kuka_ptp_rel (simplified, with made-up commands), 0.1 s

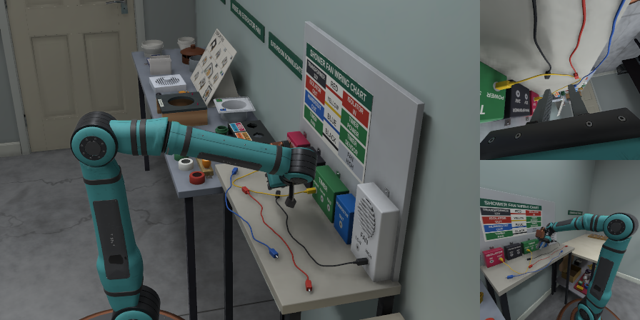R joints 7 -10 115 45 92 -111, 514 108 90, -12 73 -67, -99 -16 0, 32. Camera 137 -1502 1019, 14 88 -46, 99 -16 0

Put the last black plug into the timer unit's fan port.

PTP_REL {A1 -0.06, A2 0.06, A3 0.01, A4 0.27, A5 0.29, A6 -0.19}
